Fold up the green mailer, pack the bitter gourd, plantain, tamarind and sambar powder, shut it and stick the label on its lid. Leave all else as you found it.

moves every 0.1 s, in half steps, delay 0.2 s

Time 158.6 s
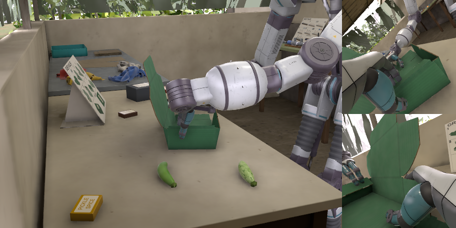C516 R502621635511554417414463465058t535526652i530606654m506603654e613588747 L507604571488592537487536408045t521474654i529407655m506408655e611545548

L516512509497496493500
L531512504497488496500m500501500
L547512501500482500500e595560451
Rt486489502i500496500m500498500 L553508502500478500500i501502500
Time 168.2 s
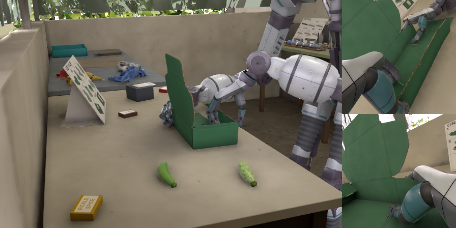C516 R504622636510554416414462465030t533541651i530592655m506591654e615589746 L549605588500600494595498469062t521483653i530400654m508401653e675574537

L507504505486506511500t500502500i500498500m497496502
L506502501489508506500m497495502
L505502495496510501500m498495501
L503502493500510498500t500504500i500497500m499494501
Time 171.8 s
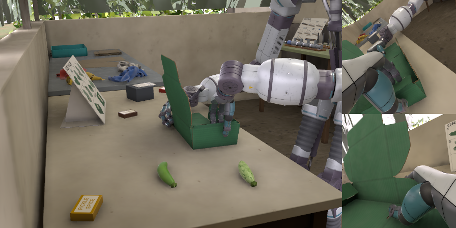C516 R504622636510554416414462465034t533539651i530594655m506594655e615589747 L543608580497600505523505403048t522475653i530408654m506404654e655557525

Rt478465501 L498514500471498499500t500497500m500501500
Rt476463500 L498516500473498499500
Rt473462499 L500514498484500499500
Rt471460498
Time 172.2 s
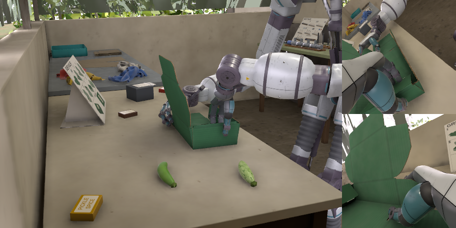C516 R504621636510554416414462466039t532535651i530594655m506594655e615588747 L543609580497599487524488404045t521473653i530409654m506407654e652554524

Rt469459497
Rt482477501
Rt489487501i500497500m500499500
Rt492496500i500493499m500496499
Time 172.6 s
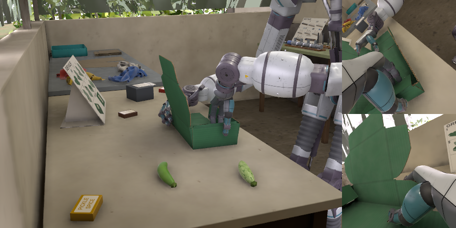C516 R504620636510553416414463466042t530531652i530594655m506594655e615588747 L543609580497599484524485404046t521474653i530409654m506407654e651554524

Rt491501500i500488498m500494499
Rt489497501i500489498
Ri500489498m500494499
Rt488494502i500492500 L499512494
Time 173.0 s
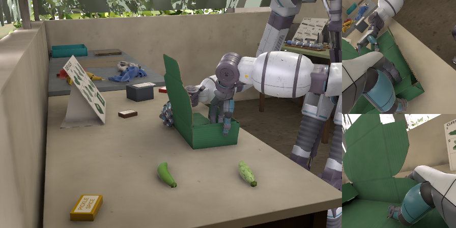C516 R504622636511554416414463465032t534538650i530591654m506591654e615588747 L543609580497599484524485404046t521474653i530409654m506407654e651554524

Rt488492502i500494500m500496500
Rt488490502i500496500m500498500 L499510494500502498500
Rt488489502i500497499 L501502494511506494500
L503496493521508492500
Rt488489502 L501496496515506495500
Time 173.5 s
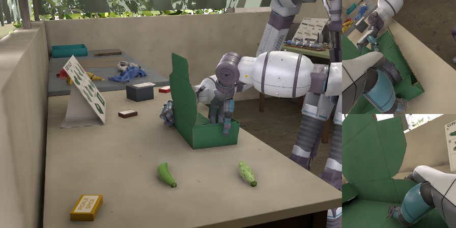C516 R504622636510554416414462465030t534538651i530588655m506588654e615589747 L543609580497599484524485404046t521474653i530409654m506407654e651554524

Rt491488502i500498500 L502500498t500498500i500502500
R506520499i500499500m500501500 L502500498500498500500t500501500i500499500
R508522500t491490502 L506500497498494500500
R510522500i500499500m499501501 L507502495498494498500t500501500i500499500m500499500
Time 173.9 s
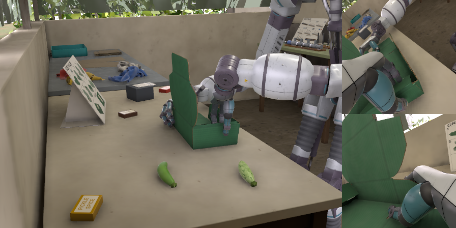C516 R504622636510554417414463465030t534537651i530588655m506587654e615588747 L544608580500600494520494402044t521473653i530410654m506407654e651554524

R510522500t490488503i500499500 L507502495498494498500
Rt488485504 L508502498496488501500t500501500e518496488
Rt486483503i500497499 L510500500496482501500t500503500i500499500m500498500
Rt484480503 L512500500496478501500t500507500i500494500m500494500
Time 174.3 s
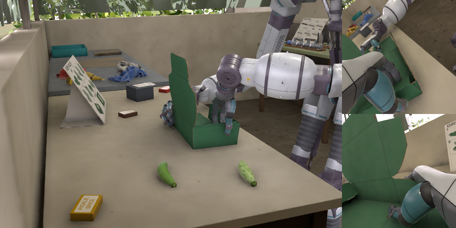C516 R505622636510554416414462465031t534538651i530590655m506589654e616589747 L545608579500600493524493403047t521474653i530407654m506405654e653554523

R508522498t482478503 L510502500496478501500t500504500i500497500m500498500
Rt480476503i500496500 L511504502494478501500t500506500i500495500m500495500
Rt478474502 L509502502494476503500t500503500i500499500m500498500
Rt476472502 L511502504494474503500t500506500i500495500m500494500
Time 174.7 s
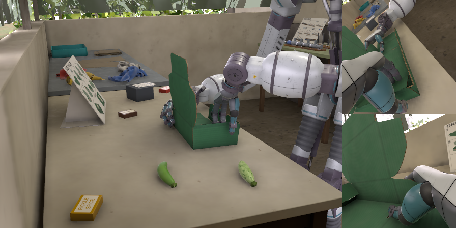C516 R505622636510554416414462466030t533539651i530590655m506589655e616589747 L547607579500599490537490408057t521479653i530403654m506400654e658554521

Rt473470500i500496499 L511502504496474503500t500503500i500498500m500497500
Rt471468500i500495499 L509502502496474501500t501506500i500495500m500495500
Rt469466499 L507500503496472501500t501503500i500498500m500498501
Rt467465498 L508500509494468503500t500506500i500494500m500496501
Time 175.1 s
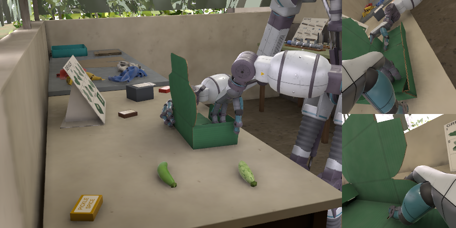C516 R505621636510554416414463466031t532538652i530589655m505588655e616588747 L550607580501599487554488416066t521484653i530399654m506394654e664556521

Rt466464497 L509502515493462503500t500503500i500497500m499499501
Rt464462496 L508502519492456502500t500506500i500494500m499496500
Rt463461495i501496499 L506502521492456502500t500503500i500498500m499499500
Rt461460494 L500502520492462502500t500503500i500498500m500499500
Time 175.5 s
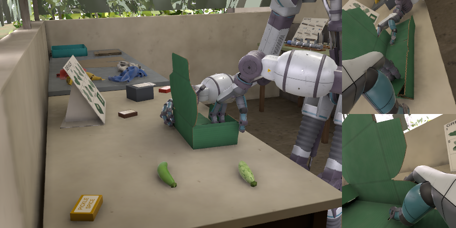C516 R505621636510553416414463466032t530536652i529588655m505588655e616588747 L552607581502599484572487431077t521489653i530395655m506389655e668558522

Rt479476500i501497499m500499499 L495502517494468501500t500499500i500502500m500502500
Rt491493500i500495499m500497499 L490502514496474501500t500498500m500505500
Rt494504499i500490498m501495498 L490502512498480500500t500496500i500504500m500507500
Rt493510497i499484496m501493498 L491502508498486500500t500496500m500505500
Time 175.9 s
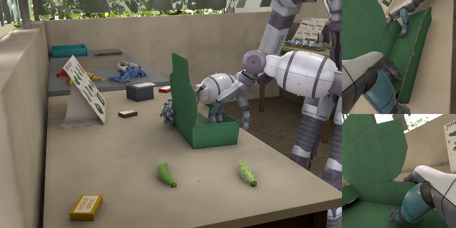C516 R505620635510553416413463466033t528534652i530588654m505588655e616588747 L553607585506598481588486455082t521492653i530392655m506387655e669564527

Rt492506499i499484497 L493502505500492500500t500495500i500505500m500505500
Rt491501500i499486498m499494499 L493504503500494500500t500496500m500505500
Rt493492503i500492499m499495500 L492504502t500496500i500505500m500505500
Rt493488503i500495499m499497500 L494504501502502500500t500496500i500504500m500505500
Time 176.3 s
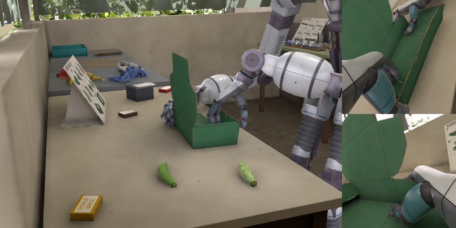C516 R505622636510554416414462466021t530545649i530587654m507587654e617589747 L552607587508598481592486465073t521487653i530396655m506392655e668567530

Rt493487503i500497500m499498500 L494504499502506502500t500496500i500505500m500505500
Rt492485503i500498500 L494506499500508502500t500496500i500504500m500505500
Rm499499500 L496506499500508502500t500501500m500505500
Rt492484504i500499500 Lm500505500
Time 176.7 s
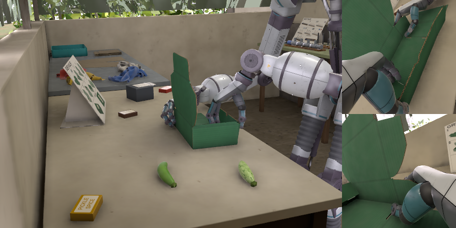C516 R505622636509554416415461465020t529545649i529585654m507586654e617589746 L550607588507598482592487464063t522483653i530402655m506398655e668567531

Lt500495500i500503500m500502500
Rt492483504 L498504498t500485499i500509499m500504499
Lt501476497i500514498m500506498
Lt501481497i500510498
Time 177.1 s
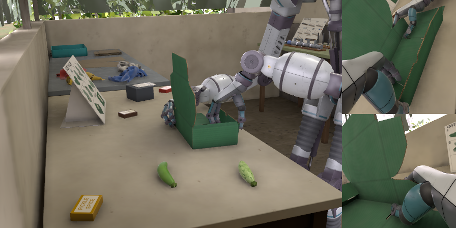C516 R505622636509554416415461465021t530545650i529586655m506586654e617589746 L550607588505598482591488461060t522484653i530405655m506402655e668567530

Rm499499500 Lt500488498i500507499m500507499
Lt499497499i500502500m500506500
Ri501499500 Lt499501501i500500501m500504501
L496504501501504496500t499502501i500498501
